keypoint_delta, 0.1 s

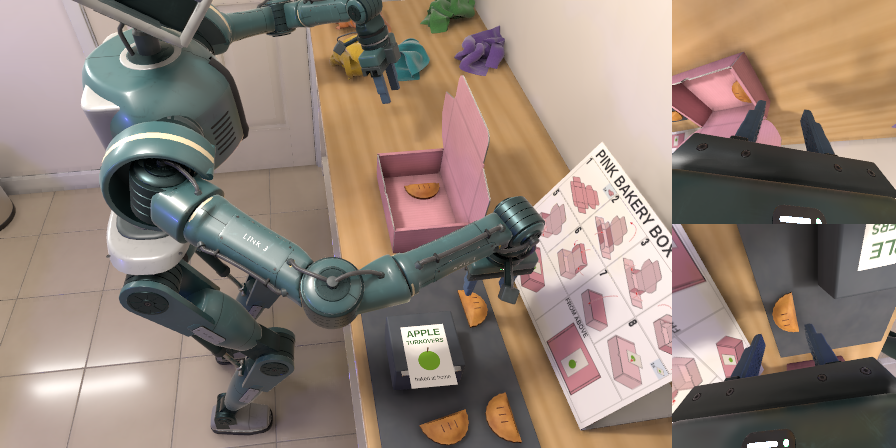R 252 809 567, -2 99 14, -99 0 -13, 56. L 108 737 1081, 30 94 -14, 42 0 91, 50. Base. Camera 917, -2 74 67, 100 3 0

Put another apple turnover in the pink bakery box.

R499545507504501500495500499 L500500500 B500500500
